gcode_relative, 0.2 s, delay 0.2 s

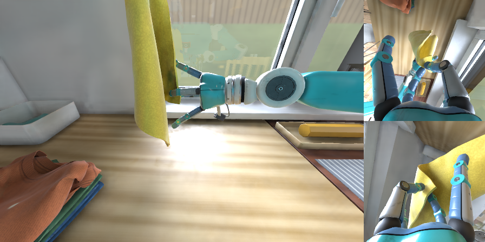R 486 21 169, 35 92 -18, -85 39 35, 0, tips 0 -8 119, 81 0 120, 0 6 119, -81 0 120. L 462 57 375, 0 1 -100, 59 81 1, 1, tips 0 8 120, 75 0 122, 0 -6 119, -75 0 121. Base. Head 0 30. Camera 168 0 275, 87 0 -50, 0 -100 0

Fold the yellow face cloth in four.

T1 G91 G1 X2.1 Y-11.0 Z3.0 A-3.6 B-0.2 C1.7 S0.0
T2 G91 G1 X1.7 Y0.8 Z-0.5 A-0.5 B0.0 C-0.3 S0.0
